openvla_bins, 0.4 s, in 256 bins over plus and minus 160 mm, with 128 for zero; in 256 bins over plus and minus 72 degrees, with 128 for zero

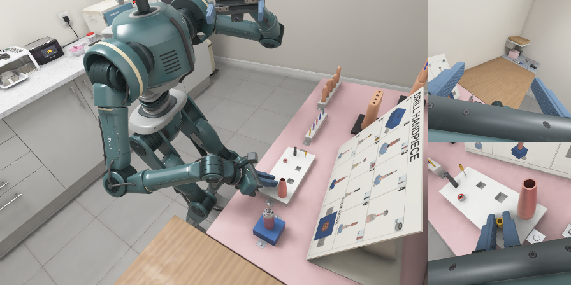R 176 117 783, 87 22 44, 21 64 -74, 12. L 49 -300 610, -12 74 -67, -99 -2 16, 110. Base. Camera 1471, -16 -73 -67

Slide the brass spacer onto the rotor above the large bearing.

125 112 113 128 128 128 1 128 128 128 128 128 128 255 128 128 128
